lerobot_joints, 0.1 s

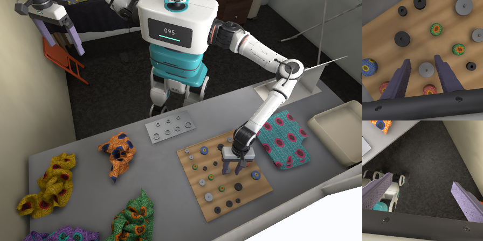R joints -12 131 32 96 -49 98 -155, 385 -356 424, 0 0 -100, 0 -100 0, 128. L joints 96 66 -122 90 -99 54 49, 511 451 53, 23 8 -97, 34 -94 0, 51. Torso joints 383. Base. Camera 858 283 954, -50 -14 -85, -34 94 5
{"right_j1.pos": -12.5, "right_j2.pos": 130.7, "right_j3.pos": 31.9, "right_j4.pos": 96.3, "right_j5.pos": -48.6, "right_j6.pos": 97.9, "right_j7.pos": -154.5, "right_grip.pos": 100, "left_j1.pos": 96.4, "left_j2.pos": 65.7, "left_j3.pos": -121.5, "left_j4.pos": 89.9, "left_j5.pos": -98.9, "left_j6.pos": 54.3, "left_j7.pos": 48.8, "left_grip.pos": 40, "t1.pos": 382.7, "forward.pos": 0.0, "left.pos": 0.0, "turn_left.pos": 0.0}

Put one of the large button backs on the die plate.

{"right_j1.pos": -12.5, "right_j2.pos": 130.7, "right_j3.pos": 31.9, "right_j4.pos": 96.3, "right_j5.pos": -48.6, "right_j6.pos": 97.9, "right_j7.pos": -154.5, "right_grip.pos": 100, "left_j1.pos": 96.6, "left_j2.pos": 66.8, "left_j3.pos": -121.8, "left_j4.pos": 93.3, "left_j5.pos": -101.0, "left_j6.pos": 54.7, "left_j7.pos": 51.6, "left_grip.pos": 40, "t1.pos": 382.7, "forward.pos": 0.0, "left.pos": 0.0, "turn_left.pos": 0.0}
